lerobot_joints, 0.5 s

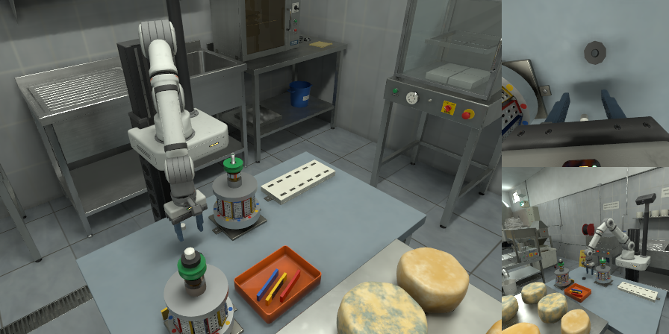R joints 26 40 104 0 37 -23, 540 -231 50, -1 0 -100, -5 -100 0, 56. Torso joints 540. Base. Camera 1273 -574 777, -66 52 -54, 64 77 -4
{"j1.pos": 25.7, "j2.pos": 40.3, "j3.pos": 103.8, "j4.pos": -0.1, "j5.pos": 36.5, "j6.pos": -22.8, "grip.pos": 51, "t1.pos": 539.8, "forward.pos": 0.0, "left.pos": 0.0, "turn_left.pos": 0.0}

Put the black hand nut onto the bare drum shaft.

{"j1.pos": 25.6, "j2.pos": 40.8, "j3.pos": 101.6, "j4.pos": -0.1, "j5.pos": 38.2, "j6.pos": -22.9, "grip.pos": 51, "t1.pos": 539.8, "forward.pos": -0.1, "left.pos": 0.0, "turn_left.pos": 0.0}
